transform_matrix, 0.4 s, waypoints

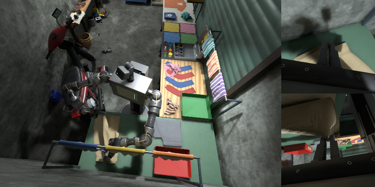R 355 -174 982, -32 62 -72, -89 -47 0, 10. L 708 36 902, 74 -16 -65, -21 -98 0, 4. Base. Camera 635 336 2278, -45 -18 -88, -41 91 2
right matrix: 0.334 -0.885 -0.324 0.355 -0.634 -0.466 0.617 -0.174 -0.697 -0.001 -0.717 0.982; gripper: 0.010
left matrix: 0.633 -0.212 0.745 0.708 -0.138 -0.977 -0.160 0.036 0.762 -0.001 -0.648 0.902; gripper: 0.004
base: 0.000 0.000 0.000

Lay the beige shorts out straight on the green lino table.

right matrix: 0.288 -0.910 -0.297 0.376 -0.636 -0.414 0.651 -0.247 -0.716 0.002 -0.699 0.906; gripper: 0.006
left matrix: 0.670 -0.255 0.697 0.721 -0.177 -0.967 -0.184 0.000 0.721 0.000 -0.693 0.866; gripper: 0.002
